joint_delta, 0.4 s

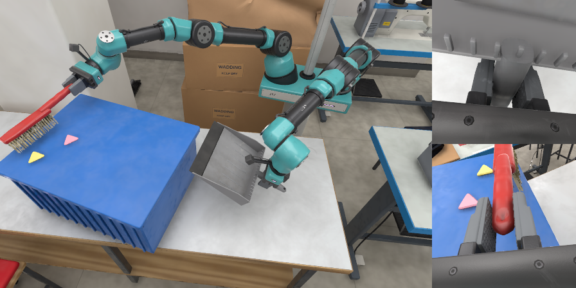R joints 36 53 22 46 26 112, 789 -824 1117, 95 -25 -17, -24 -97 8, 22. L joints -24 77 36 -2 69 -67, 800 -106 887, -2 -30 -95, -100 3 1, 22. Camera 1353 -129 1668, -64 -19 -75, -30 96 1

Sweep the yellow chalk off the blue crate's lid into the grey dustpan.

R503504494526497475478 L497511477510507480478
